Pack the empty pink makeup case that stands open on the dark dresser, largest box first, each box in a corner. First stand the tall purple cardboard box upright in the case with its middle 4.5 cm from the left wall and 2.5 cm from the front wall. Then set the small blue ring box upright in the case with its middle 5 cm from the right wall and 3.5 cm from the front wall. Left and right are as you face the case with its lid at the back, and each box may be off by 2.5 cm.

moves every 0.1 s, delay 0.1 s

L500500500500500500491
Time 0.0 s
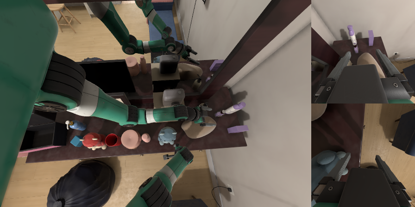C569 R535708242500600500508500400080e500604215 L583661292584554507508500400080e471625282 E586569

R505502499501501498500 L501500500
R512504497503503495500e496510491 L502499499
R520506494506505492500e488521481 L505498498
R526506492508506489500 L507496497500500499500
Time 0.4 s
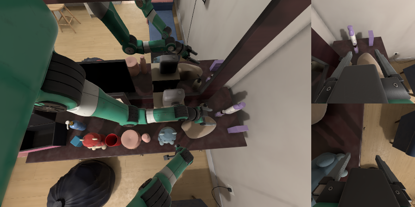C569 R538709241504600502506502400080e500605214 L584661292584554507508500400071e471625282 E586569

R530504488509507486500 L510494496
R532500485510508484500 L513493496
R532494481510509482500 L516492495500500499500
R530489478510509482500 L518491494500500498500
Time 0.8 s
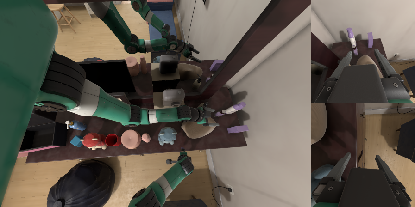C569 R548710237520597512499513401080e494614205 L588659291584553507508500400071e474624282 E586569

R526483475510509481500 L519490493
R522478473509509481500 L521488492500500498500
R518472471508509481500 L523487492500500498500
R515466469508509481500 L524487492500500498500
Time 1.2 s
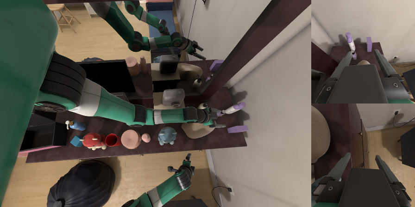C569 R557703228542588520492525404080e482623194 L595656288586551507508500400071e480622282 E586569

R511460467507509480500 L524487492500500498500
R507456465507509480500 L524487491501500498500
R502451465506509480500 L524487491501500498500
R499447465506509481500 L525487491500500498500
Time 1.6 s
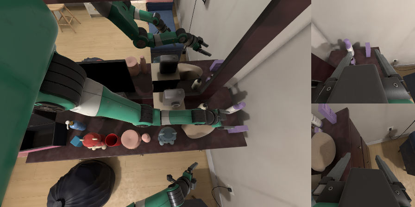C569 R561689217563574522489536407080e468628185 L603651285587549507508500400071e487617281 E586569

R495444466505508481500 L525487492500500497500
R492442467504508482500 L524487492
R488442468503508482500 L522488492500500498500
R486441470503508483500 L521488493500501498500
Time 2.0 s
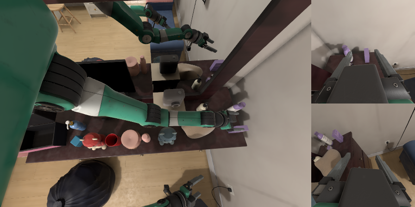C569 R559670205580557519489544411080e452629180 L612647283588547507508500400071e496612280 E586569

R484441472503507484500 L519490493
R483441474502507484500 L517490494500500498500
R482444476502507485500 L515492494
R482448478501506486500 L512493495500500499500
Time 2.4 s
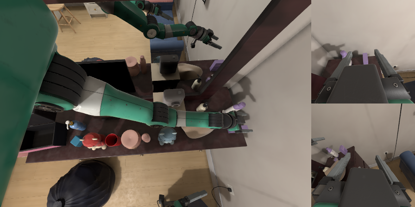C569 R553649195590541513491549414080e438627178 L619643280589545507508500400071e502605279 E586569

R485455482501505489500 L510494496
R487463486501504491500 L507496498
R492475491501503494500
R495487495
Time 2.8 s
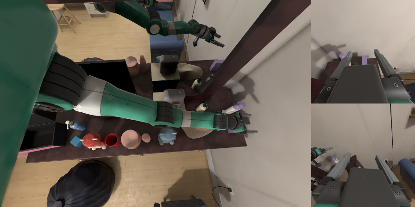C569 R547634189595529509492552415080e429624178 L622642279590544507507500400071e507601278 E586569

hold
hold
L500500500
hold
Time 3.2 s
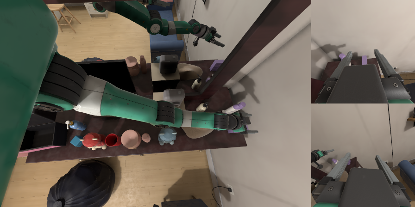C569 R547632188596527508492552415080e427623179 L622641279590544507507500400071e507600278 E586569

L500500501
hold
L500500502 B500500498
L499500503500499500500 B500500497
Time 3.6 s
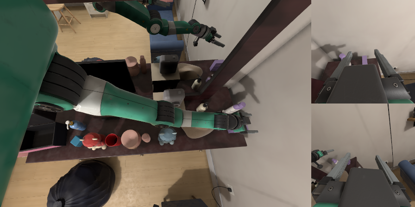C569 R547632188596527508492552415080e427623179 L622641279590544507507500400071e507600278 E586569

L499500505 B500500497
L498500506 B500500496
L498500507500499500500 B500500495
L497500507500498500500 B500500495
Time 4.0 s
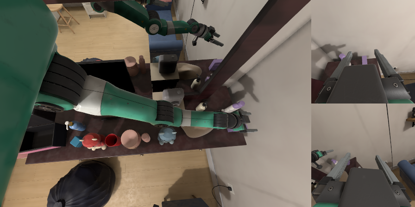C569 R547632188596527508492552415080e427623178 L622641281589544507508500400071e507601278 E586569

L498500509 B500500494
L497500510 B500500493
L497500511500498500500 B500500492
L496500512 B500500492
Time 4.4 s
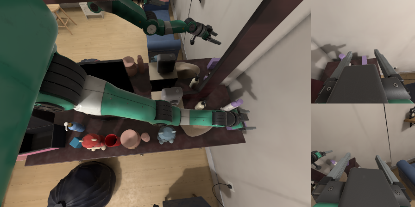C569 R547632188596527508492552415080e427623178 L621641284589544509510500401071e505602279 E586569

L496500513500497500500 B500500491
L495500514 B500500490
L495500515500497500500 B500500489
L494500516500497500500 B500500489
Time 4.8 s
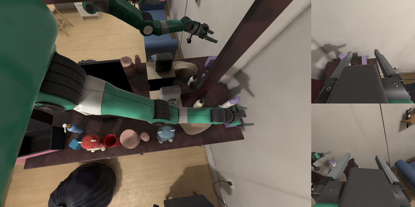C569 R547632188596527508492552415080e427623178 L619641289589544512513500401071e504604281 E586569

L494500517500497500500 B500500488
L494500518500497500500 B500500488
L493500519500497500500 B500500487
L493500520500496500500 B500500486
